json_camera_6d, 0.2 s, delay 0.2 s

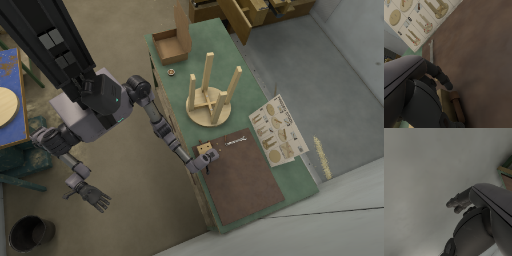R -473 360 1088, 53 -6 -84, 65 67 36, 96, tips 15 -12 123, 26 105 124, 5 106 125, -16 106 122, -40 102 103. L 134 208 1570, -11 21 97, -87 45 -20, 36, tips 15 -12 124, 24 -81 126, 5 -44 74, -11 -40 66, -27 -37 60. Base. Camera 2409, 5 -40 -92
{"right": {"position": [-0.473, 0.360, 1.088], "rotation": [-0.545, 0.738, -0.398, 0.648, 0.672, 0.357], "gripper": 0.096, "thumb": [0.015, -0.012, 0.123], "index": [0.026, 0.105, 0.124], "middle": [0.005, 0.106, 0.125], "ring": [-0.016, 0.106, 0.122], "little": [-0.040, 0.102, 0.103]}, "left": {"position": [0.134, 0.208, 1.570], "rotation": [0.483, 0.867, -0.127, -0.868, 0.454, -0.199], "gripper": 0.036, "thumb": [0.015, -0.012, 0.124], "index": [0.024, -0.081, 0.126], "middle": [0.005, -0.044, 0.074], "ring": [-0.011, -0.040, 0.066], "little": [-0.027, -0.037, 0.060]}, "base": [0.000, 0.000, 0.000]}

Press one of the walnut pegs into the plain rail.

{"right": {"position": [-0.473, 0.361, 1.088], "rotation": [-0.545, 0.738, -0.398, 0.648, 0.672, 0.357], "gripper": 0.096, "thumb": [0.015, -0.012, 0.123], "index": [0.026, 0.105, 0.124], "middle": [0.005, 0.106, 0.125], "ring": [-0.016, 0.106, 0.122], "little": [-0.040, 0.102, 0.103]}, "left": {"position": [0.133, 0.211, 1.579], "rotation": [0.482, 0.866, -0.130, -0.869, 0.454, -0.199], "gripper": 0.036, "thumb": [0.015, -0.011, 0.124], "index": [0.024, -0.081, 0.126], "middle": [0.005, -0.044, 0.075], "ring": [-0.011, -0.040, 0.067], "little": [-0.027, -0.037, 0.059]}, "base": [0.000, 0.000, 0.000]}
